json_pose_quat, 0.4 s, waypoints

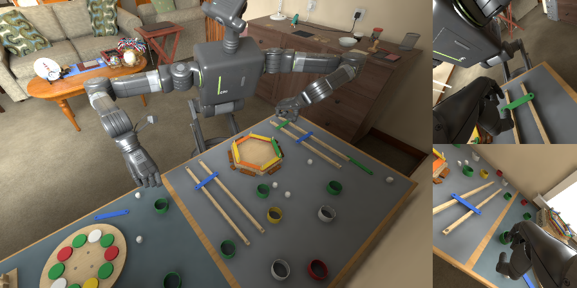R 484 -419 64, 1 1 -100, 93 37 1, 12, tips 17 27 106, 17 67 108, 7 43 74, -10 40 66, -21 39 59. L 328 177 52, 0 0 -100, 90 43 0, 13, tips 18 -27 107, 17 -67 108, 6 -43 74, -10 -41 66, -21 -39 59. Base. Camera 940 -333 637, -68 20 -70, 31 95 -3
{"right": {"position": [0.484, -0.419, 0.064], "rotation": [0.001, 0.561, 0.828, 0.004], "gripper": 0.012, "thumb": [0.017, 0.027, 0.106], "index": [0.017, 0.067, 0.108], "middle": [0.007, 0.043, 0.074], "ring": [-0.010, 0.040, 0.066], "little": [-0.021, 0.039, 0.059]}, "left": {"position": [0.328, 0.177, 0.052], "rotation": [0.000, -0.533, -0.846, -0.003], "gripper": 0.013, "thumb": [0.018, -0.027, 0.107], "index": [0.017, -0.067, 0.108], "middle": [0.006, -0.043, 0.074], "ring": [-0.010, -0.041, 0.066], "little": [-0.021, -0.039, 0.059]}, "base": [0.000, 0.000, 0.000]}

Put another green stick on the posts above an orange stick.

{"right": {"position": [0.526, -0.565, 0.033], "rotation": [0.000, 0.744, 0.668, 0.003], "gripper": 0.013, "little": [-0.022, 0.040, 0.059]}, "left": {"position": [0.318, 0.187, 0.040], "rotation": [0.000, -0.567, -0.823, -0.003], "thumb": [0.018, -0.026, 0.107], "index": [0.017, -0.066, 0.107], "ring": [-0.010, -0.041, 0.065]}}
